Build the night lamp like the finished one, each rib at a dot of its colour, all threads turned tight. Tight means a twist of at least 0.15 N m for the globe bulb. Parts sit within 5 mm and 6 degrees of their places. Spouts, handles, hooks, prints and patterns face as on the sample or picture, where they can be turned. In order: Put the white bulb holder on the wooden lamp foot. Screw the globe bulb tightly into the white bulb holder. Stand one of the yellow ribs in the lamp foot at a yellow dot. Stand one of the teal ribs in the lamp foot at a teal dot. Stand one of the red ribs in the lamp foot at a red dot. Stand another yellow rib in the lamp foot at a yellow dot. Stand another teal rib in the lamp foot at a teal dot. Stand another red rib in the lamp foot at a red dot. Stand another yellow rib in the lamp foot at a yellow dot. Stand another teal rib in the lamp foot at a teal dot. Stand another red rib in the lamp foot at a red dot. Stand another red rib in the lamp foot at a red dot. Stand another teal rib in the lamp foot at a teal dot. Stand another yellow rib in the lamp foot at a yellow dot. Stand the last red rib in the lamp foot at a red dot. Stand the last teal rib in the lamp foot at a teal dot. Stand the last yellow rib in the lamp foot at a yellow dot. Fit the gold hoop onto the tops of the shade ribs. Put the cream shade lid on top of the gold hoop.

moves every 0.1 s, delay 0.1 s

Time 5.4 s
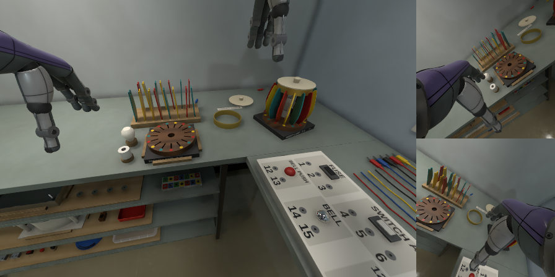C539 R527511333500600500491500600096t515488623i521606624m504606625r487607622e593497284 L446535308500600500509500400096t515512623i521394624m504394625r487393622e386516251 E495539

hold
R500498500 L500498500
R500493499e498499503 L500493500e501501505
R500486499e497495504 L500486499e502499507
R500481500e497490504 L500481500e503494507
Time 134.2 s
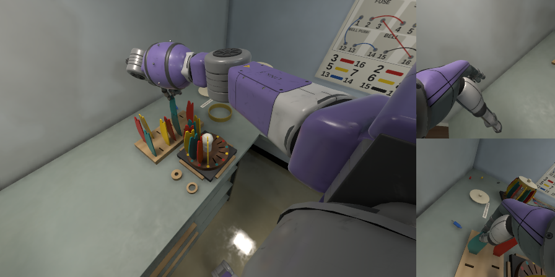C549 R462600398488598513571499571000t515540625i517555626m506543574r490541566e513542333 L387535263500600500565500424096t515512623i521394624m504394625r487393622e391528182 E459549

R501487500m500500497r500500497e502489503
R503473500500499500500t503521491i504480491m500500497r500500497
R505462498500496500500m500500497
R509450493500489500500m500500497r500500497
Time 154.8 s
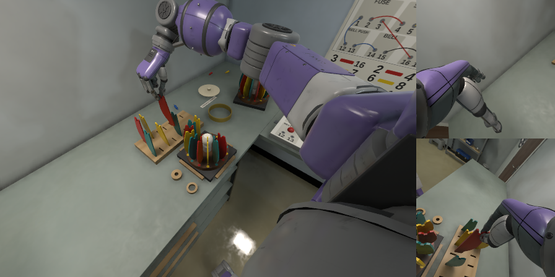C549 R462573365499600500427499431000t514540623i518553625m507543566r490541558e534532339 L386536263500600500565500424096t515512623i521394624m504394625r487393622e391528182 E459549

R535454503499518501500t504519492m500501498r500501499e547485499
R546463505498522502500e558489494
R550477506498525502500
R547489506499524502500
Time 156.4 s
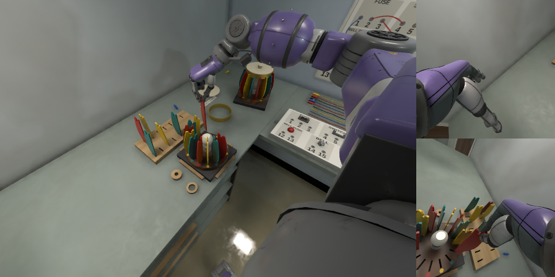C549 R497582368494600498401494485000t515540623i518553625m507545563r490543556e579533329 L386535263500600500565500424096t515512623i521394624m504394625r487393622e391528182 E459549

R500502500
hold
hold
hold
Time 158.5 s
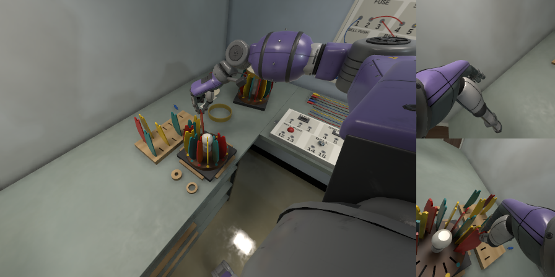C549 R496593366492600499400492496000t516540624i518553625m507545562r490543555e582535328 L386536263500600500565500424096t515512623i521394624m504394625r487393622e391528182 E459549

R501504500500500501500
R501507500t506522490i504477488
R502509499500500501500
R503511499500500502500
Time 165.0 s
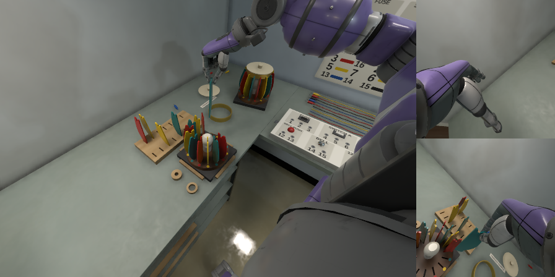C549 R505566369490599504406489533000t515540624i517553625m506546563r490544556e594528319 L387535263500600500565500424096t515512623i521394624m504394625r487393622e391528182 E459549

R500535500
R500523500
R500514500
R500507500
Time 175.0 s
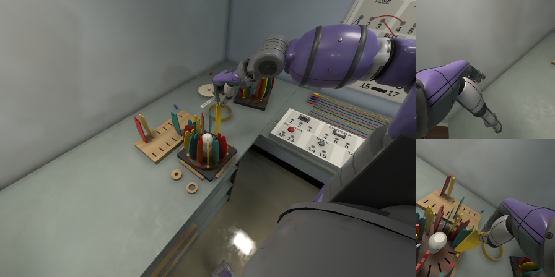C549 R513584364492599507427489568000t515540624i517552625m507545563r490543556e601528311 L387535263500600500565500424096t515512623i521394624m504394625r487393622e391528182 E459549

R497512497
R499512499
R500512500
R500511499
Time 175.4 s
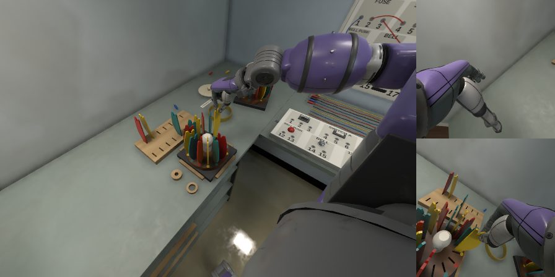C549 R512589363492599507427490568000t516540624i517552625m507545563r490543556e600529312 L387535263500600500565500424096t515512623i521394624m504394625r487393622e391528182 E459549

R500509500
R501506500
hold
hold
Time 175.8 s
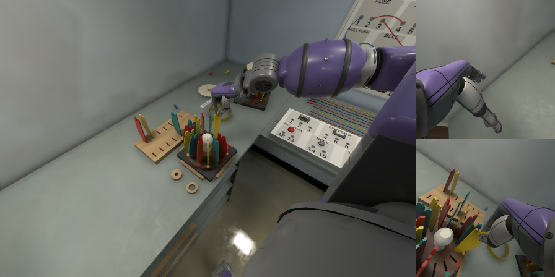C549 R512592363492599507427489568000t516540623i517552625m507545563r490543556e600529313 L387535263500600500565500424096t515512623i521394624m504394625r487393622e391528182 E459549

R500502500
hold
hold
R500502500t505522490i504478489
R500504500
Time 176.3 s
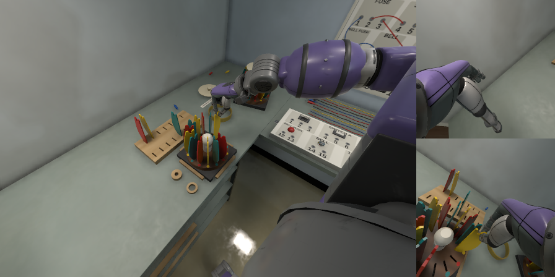C549 R512593363492599507427489568000t516540623i517552625m507545563r490543556e599529313 L387535263500600500565500424096t515512623i521394624m504394625r487393622e391528182 E459549

R501507500
R501510500
R500511500
R500512500
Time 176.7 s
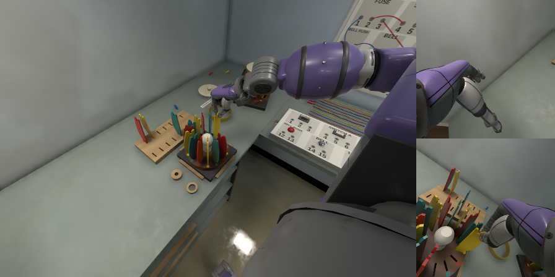C549 R512595363492599507427489568000t516540623i516553625m507545563r490543556e599529313 L387535263500600500565500424096t515512623i521394624m504394625r487393622e391528182 E459549

R501510500
R501508499
hold
hold
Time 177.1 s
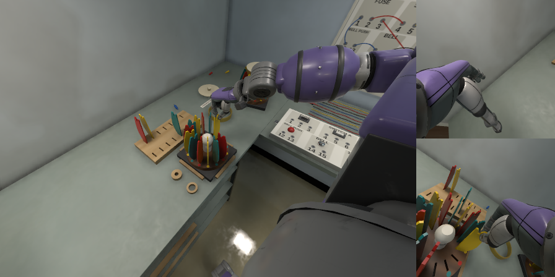C549 R512597363492599508427489568000t515540623i516553625m507545563r490543556e599529314 L387535263500600500565500424096t515512623i521394624m504394625r487393622e391528182 E459549

hold
R501504500t502511496i502488495
R501503500t499500500i500499500
R501502500t500499500i500501500
R501500500t501498500i500501500
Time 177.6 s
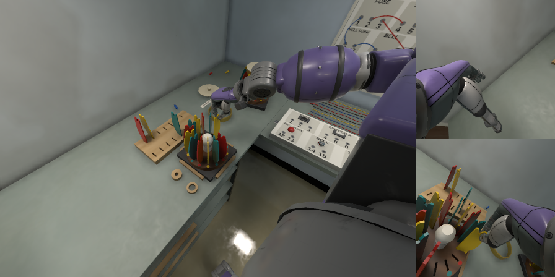C549 R512597363492599507427489568000t515539623i516554626m507545563r490543556e599529314 L387535263500600500565500424096t515512623i521394624m504394625r487393622e391528182 E459549

R500495500t501498500i500502500
R499488500t501498500i500502500
R497477500500499500500t500498500
R493470500500496500500
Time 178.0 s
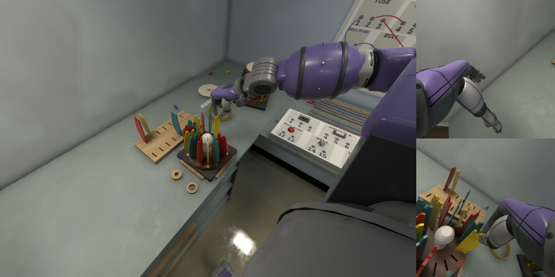C549 R512593363492599507427490568000t516537623i516556626m507545563r490543556e599529313 L387535263500600500565500424096t515512623i521394624m504394625r487393622e391528182 E459549

R483473500501490499500i500503500m500499503r500498503
R471482501502484499500i499503500m500497504r500499505
R459491501502478499500t499499501m500499507r500499505
R450497501502473499500m500500504r500499506
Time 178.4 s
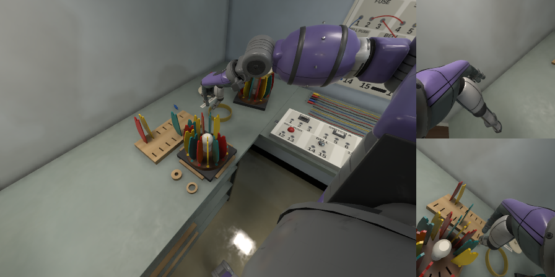C549 R502583363492599508416489553000t515536624i516559625m507543566r490542559e596529316 L387535263500600500565500424096t515512623i521394624m504394625r487393622e391528182 E459549

R446499501503470500500t500499501m500500503r500499505
R445500500504469501500t500499500m500500502r500499504e455505529
R445500501504469501500m500500502e450504527
R445500501504469500500m500500502r500499501
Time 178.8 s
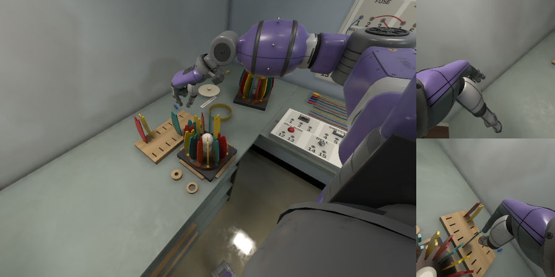C549 R479583363489599507401488511002t515534624i516560626m507543571r490541565e579532329 L387535263500600500565500424096t515512623i521394624m504394625r487393622e391528182 E459549

R445501501504469501500m499500502
R445500501504469502500m499500502
R446501501503470502500
R447501501503471502500m500501502
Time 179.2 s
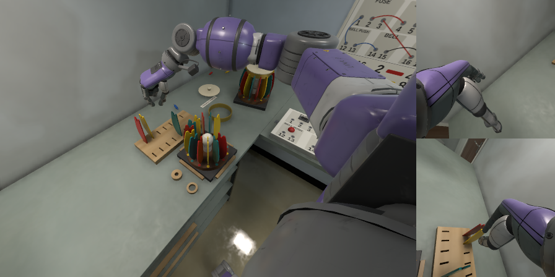C549 R455583364484599506407487465002t515534624i516560626m506543573r490540566e553535338 L387535263500600500565500424096t515512623i521394624m504394625r487393622e391528182 E459549

R453503501503474502500m500501501
R461505501503478502500
R474510501502485502500
R485516501501492501500
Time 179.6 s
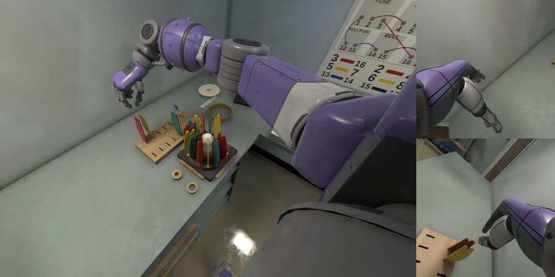C549 R436584363479598502427486433003t515534624i516560626m506544574r490540566e520538336 L387535263500600500565500424096t515512623i521394624m504394625r487393622e391528182 E459549

R494523501501497500500
R499527501501499500500
R500526502
R500522501t500502500i500497500
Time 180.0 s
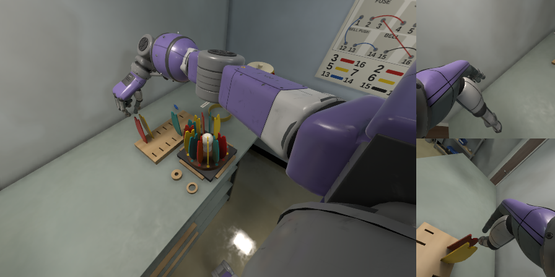C549 R433594364479598501430486430003t515534624i516560626m506544574r490540566e508541331 L387535263500600500565500424096t515512623i521394624m504394625r487393622e391528182 E459549

R500515500t500505500i500495500
R501510500i501494500
R500504500t500505500i501494500
R500502501t500504500i501495499
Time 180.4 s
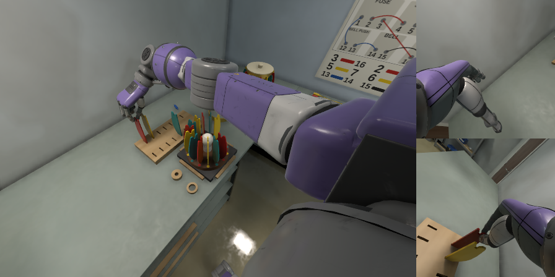C549 R433600364479598501430486430000t515538624i516555626m506544574r490540566e505544329 L387535263500600500565500424096t515512623i521394624m504394625r487393622e391528182 E459549

Rt501504499i501495498
Rt502512495i502487494m500500498r500501498
Rt503520491i504480490m500500497r500500497
R500498500t503521490i504478489m500500497r500500497
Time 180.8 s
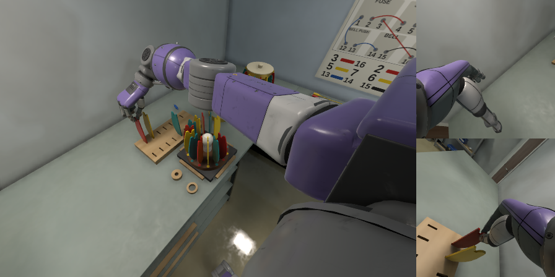C549 R433601364479598502430486430000t515539624i516553625m506544573r490541565e504544328 L387535263500600500565500424096t515512623i521394624m504394625r487393622e391528182 E459549

R500492500t503521491i504479490m500500497r500500497
R500484500m500500497r500500497
R500472501m500500497r500500497
R500462501m500500497r500500497e510480508
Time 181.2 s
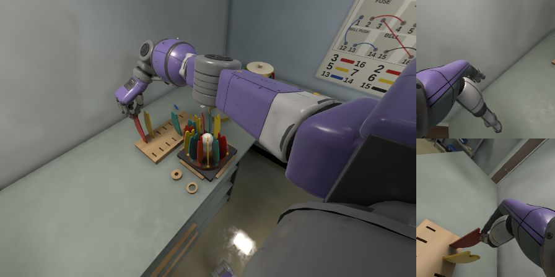C549 R433596364479598502430486430000t515540624i517553625m506544569r490540561e506543330 L387535263500600500565500424096t515512623i521394624m504394625r487393622e391528182 E459549

R500452500e508474507
R502448500500501500500m500500497r500501498e512474508
R507446500500505500500
R516447500500510500500m500500497r500501498
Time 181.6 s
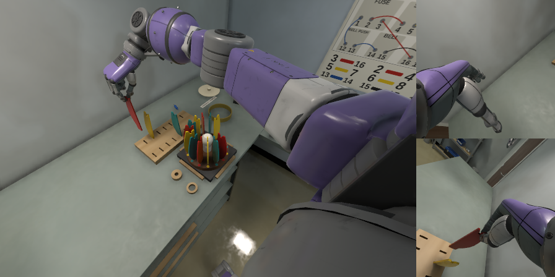C549 R434575364479598502429486431000t515540624i517553625m506544566r490541558e511533333 L387535263500600500565500424096t515512623i521394624m504394625r487393622e391528182 E459549

R526452499500516500500
R535458498499522500500
R543467497499528500500m500501499r500502499e574484504
R549477495500532500500e577485496
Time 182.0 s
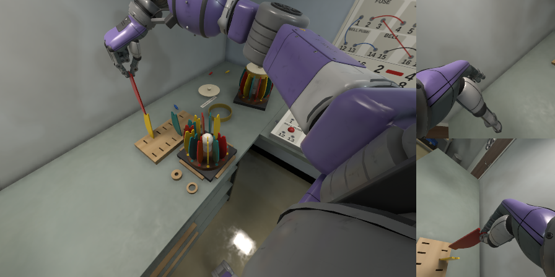C549 R446555364481598509413487453000t515540624i517553625m506544564r490542556e534525339 L387535263500600500565500424096t515512623i521394624m504394625r487393622e391528182 E459549

R554486494500535500500e575490489
R554494493499535500500e566495484
R554500493499535500500e560499480
R553500494499535500500
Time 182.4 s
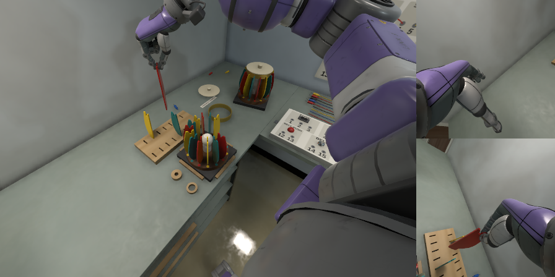C549 R469550363488598518401487503000t515540624i517553625m506545563r490544555e565521335 L387535263500600500565500424096t515512623i521394624m504394625r487393622e391528182 E459549

R554500495499536500500
R552500496499535500500
R553500496499536499500
R551500496499535499500
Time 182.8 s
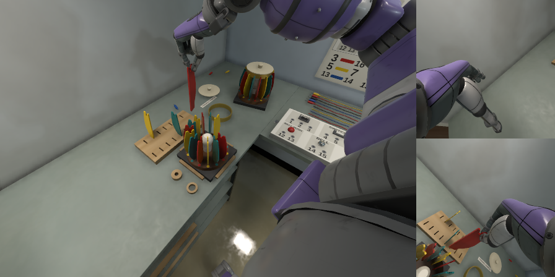C549 R494550361498598521417486554000t515540624i517552625m506545563r490544555e585523325 L387535263500600500565500424096t515512623i521394624m504394625r487393622e391528182 E459549

R548501497500533499500
R545504498500530498500
R535511498499523498500
R524520499499516499500
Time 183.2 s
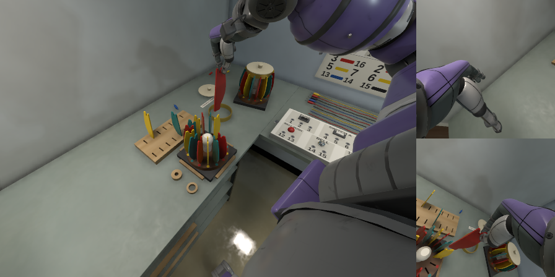C549 R514551359508598520450486585000t515540624i517552625m506545563r490544555e595525318 L387535263500600500565500424096t515512623i521394624m504394625r487393622e391528182 E459549

R512530499499509499500
R505538500
R501543500
R500543500
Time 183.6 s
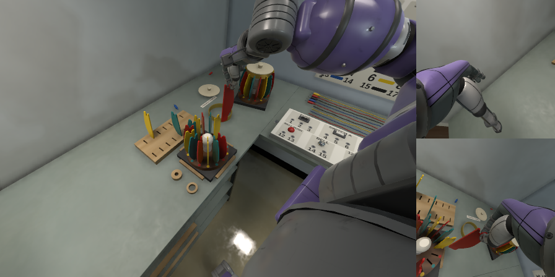C549 R519565359511598518460487591000t515540624i517553625m506545563r490544555e598528314 L387535263500600500565500424096t515512623i521394624m504394625r487393622e391528182 E459549

R500539500
R500533500
R500522500t504521491
R500513500
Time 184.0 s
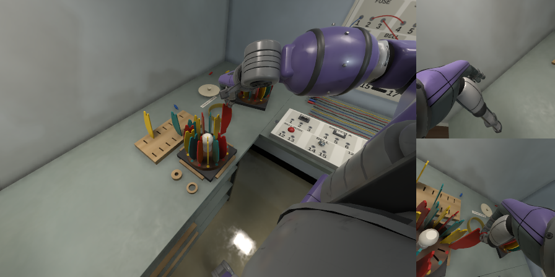C549 R519580359511598518459488591000t515540624i517553625m506545563r490544555e599529314 L387535263500600500565500424096t515512623i521394624m504394625r487393622e391528182 E459549

R500507499
hold
hold
hold
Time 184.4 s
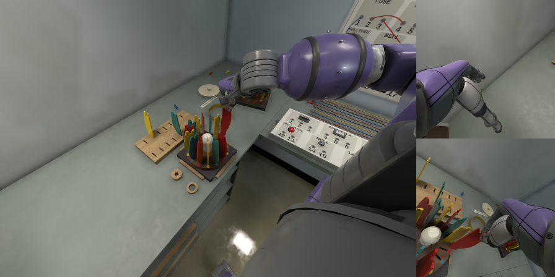C549 R519583359511598518459488591000t515540624i517553625m506545563r490544555e598529314 L387535263500600500565500424096t515512623i521394624m504394625r487393622e391528182 E459549

hold
R497501499
R495504498
R494508496
R494511495
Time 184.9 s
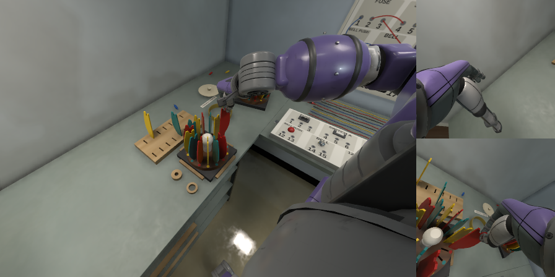C549 R518584358511598518459488591000t515540624i517553625m506545563r490544555e598529315 L387535263500600500565500424096t515512623i521394624m504394625r487393622e391528182 E459549

R496512497
R498512499
R499512500
R500511500
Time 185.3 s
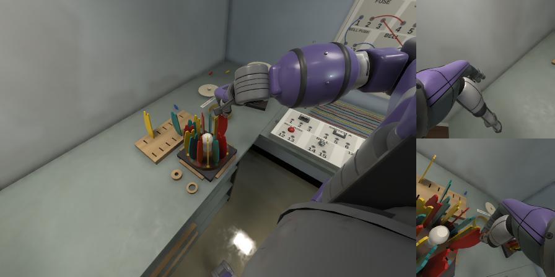C549 R516589357511598518459488591000t515540624i517553625m506545563r490544555e596530317 L387535263500600500565500424096t515512623i521394624m504394625r487393622e391528182 E459549

R500508500
R500506500
hold
hold
